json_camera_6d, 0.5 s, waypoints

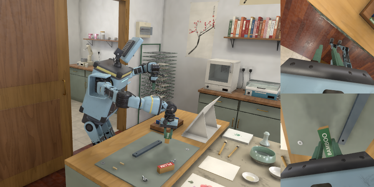R 187 290 1476, -5 96 26, -97 -10 20, 28. L 131 -50 2142, -5 96 26, -24 24 -94, 30. Base. Camera 742, 4 -96 -26
{"right": {"position": [0.187, 0.290, 1.476], "rotation": [-0.225, 0.243, -0.944, -0.973, -0.105, 0.205], "gripper": 0.028}, "left": {"position": [0.131, -0.050, 2.142], "rotation": [0.969, 0.107, -0.223, -0.243, 0.244, -0.939], "gripper": 0.030}, "base": [0.000, 0.000, 0.000]}

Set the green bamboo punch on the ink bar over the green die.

{"right": {"position": [0.221, 0.181, 1.630], "rotation": [0.286, 0.240, -0.928, -0.954, -0.021, -0.299], "gripper": 0.021}, "left": {"position": [0.131, -0.050, 2.142], "rotation": [0.969, 0.107, -0.224, -0.243, 0.244, -0.939], "gripper": 0.030}, "base": [0.000, 0.000, 0.000]}
